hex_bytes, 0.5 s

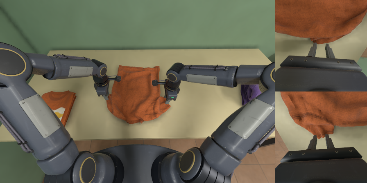R 171 613 381, 0 100 0, -1 0 100, 29. L -185 613 407, 0 100 0, 1 0 -100, 30. Base. Head 0 54. Camera 680, 0 81 58, 100 0 0

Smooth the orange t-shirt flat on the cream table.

7BF7E3A1D7F7800801BB57D07EBA1C800800800BA3800800800800800
